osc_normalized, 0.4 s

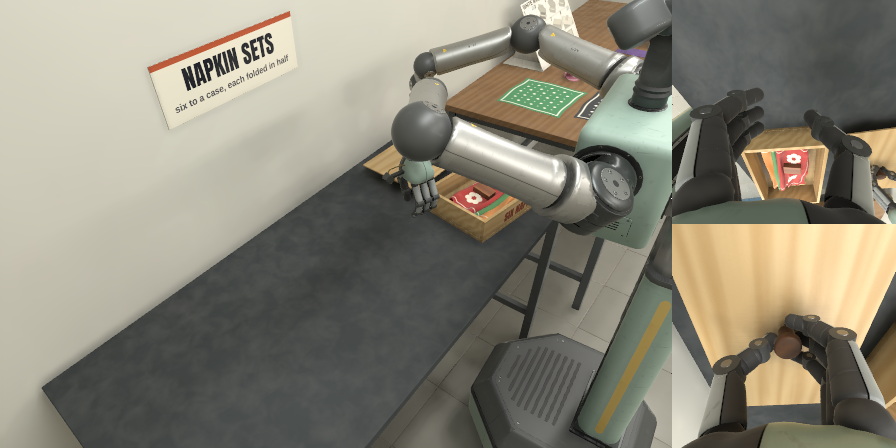R 665 -194 65, 0 0 -100, -100 0 0, 17, tips 0 -15 145, 23 10 145, 0 20 148, -23 10 145. L 477 168 154, 0 -1 -100, 91 -41 1, 46, tips 0 33 145, 23 -31 147, 0 -31 147, -23 -31 147. Base. Camera -17 1048 934, 51 -58 -64, -79 -60 -9

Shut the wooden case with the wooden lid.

[-0.021, 0.005, 0.219, 0.000, 0.000, 0.000, 0.96, 0.000, -0.010, 0.006, 0.000, 0.006, 0.002, 0.000, 0.011, 0.007, 0.000, 0.006, 0.002, 0.000, 0.000, 0.000, 0.000, 0.000, 0.000, 0.25, 0.000, 0.000, 0.000, 0.000, 0.000, 0.000, 0.000, 0.000, 0.000, 0.000, 0.000, 0.000, 0.000, 0.000, 0.000]
